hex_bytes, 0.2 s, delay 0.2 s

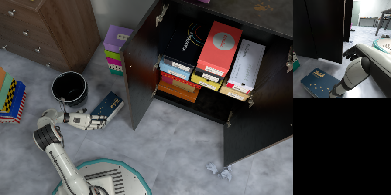R -342 1622 554, 40 80 44, 88 -21 -43, 136, tips 21 -17 175, 30 151 176, 6 151 177, -18 152 172, -39 146 147. Base. Camera 1871, 0 92 38, 100 0 0

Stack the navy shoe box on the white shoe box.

77376494C771848845000800800800800800800800800800800800800800800800800800800
